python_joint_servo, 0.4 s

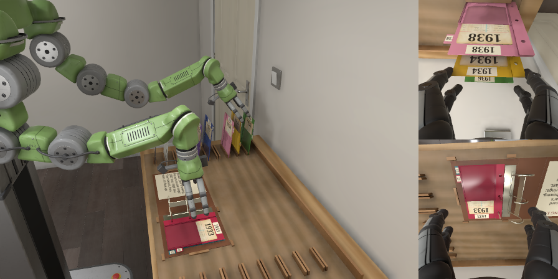R joints 8 -20 87 41 48 -129 -54, 517 -253 138, 10 1 -100, -5 100 0, 126, tips 18 -79 144, 18 79 144, -18 79 144, -18 -78 144. L joints 1 45 9 59 150 95 64, 794 214 205, 56 3 -83, -6 100 0, 122, tips 18 69 147, 18 -68 146, -18 -59 148, -18 60 148. Torso joints 791. Base. Camera 427 -989 719, 16 87 -46, 98 -19 -1
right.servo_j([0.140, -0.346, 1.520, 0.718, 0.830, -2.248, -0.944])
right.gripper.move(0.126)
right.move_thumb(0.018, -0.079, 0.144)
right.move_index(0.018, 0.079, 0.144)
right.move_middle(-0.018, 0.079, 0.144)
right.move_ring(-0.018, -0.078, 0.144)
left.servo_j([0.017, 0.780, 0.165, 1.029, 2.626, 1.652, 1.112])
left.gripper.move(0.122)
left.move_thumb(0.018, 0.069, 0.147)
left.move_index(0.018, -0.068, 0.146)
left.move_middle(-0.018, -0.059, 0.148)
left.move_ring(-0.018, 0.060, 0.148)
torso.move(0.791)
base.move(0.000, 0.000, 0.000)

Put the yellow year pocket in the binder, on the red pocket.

right.servo_j([0.062, -0.425, 1.423, 0.965, 0.665, -1.915, -1.059])
right.move_index(0.018, 0.080, 0.144)
right.move_middle(-0.018, 0.080, 0.144)
right.move_ring(-0.018, -0.079, 0.144)
left.servo_j([-0.052, 0.811, 0.192, 1.023, 2.558, 1.712, 1.146])
left.gripper.move(0.106)
left.move_thumb(0.018, 0.064, 0.148)
left.move_index(0.018, -0.061, 0.147)
